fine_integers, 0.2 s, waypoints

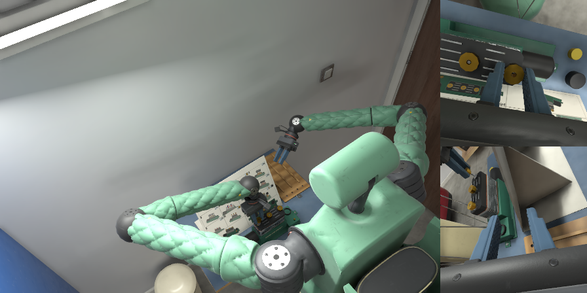R 635 -208 203, -30 81 -50, 87 2 -50, 35. L 445 55 174, -28 0 -96, 0 100 0, 25. Base. Camera -205 496 1636, 58 -28 -76, -53 -84 -10
63509,-20753,20267,-16707,-12945,-3627,3543,44497,5542,17380,3,-28606,48,2497,0,0,0

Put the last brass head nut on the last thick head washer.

63517,-20568,20208,-16703,-12940,-3624,3543,44510,5633,17473,-2,-28604,48,2023,1,5,0
